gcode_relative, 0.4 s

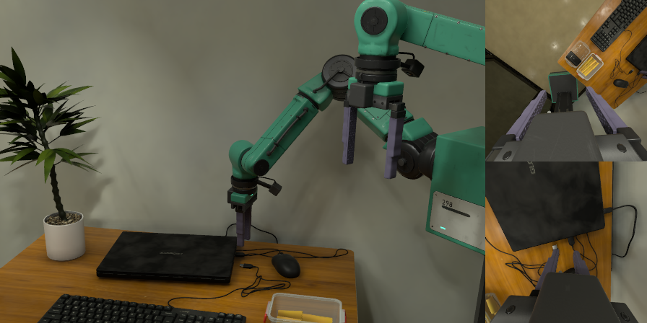R 298 -536 69, -3 -5 -100, -86 -51 5, 28. L 384 -69 410, 0 0 -100, 0 -100 0, 80. Camera 1041 496 669, -55 -78 -29, -82 58 1

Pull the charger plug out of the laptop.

T1 G91 G1 X-8.3 Y-44.5 Z0.0 A-5.8 B-0.4 C-25.4 S28.4
T2 G91 G1 X0.2 Y-0.4 Z-0.1
